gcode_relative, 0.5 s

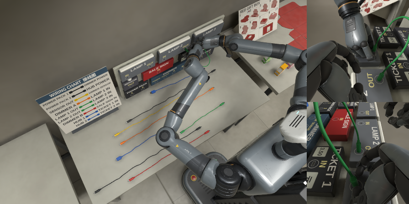R 742 -249 260, 80 -1 -59, 19 96 23, 9, tips 16 27 108, 25 61 108, 6 44 67, -13 42 59. L 691 -120 326, 76 -8 -64, -7 98 -20, 9, tips 17 -29 107, 25 -64 109, 6 -44 75, -13 -40 67. Base. Camera 185 488 1279, 35 -25 -90, -58 -81 0

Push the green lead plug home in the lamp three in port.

T1 G91 G1 X-5.9 Y-4.3 Z-3.3 A0.0 B0.0 C0.0 S9.5
T1 M100 (thumb) 0.6 2.0 -0.5
T1 M100 (index) -0.6 1.4 0.1
T1 M100 (middle) 0.0 -0.7 5.0
T1 M100 (ring) 0.3 -0.6 4.0
T2 G91 G1 X0.0 Y0.0 Z0.0 A0.0 B0.0 C0.0 S8.9
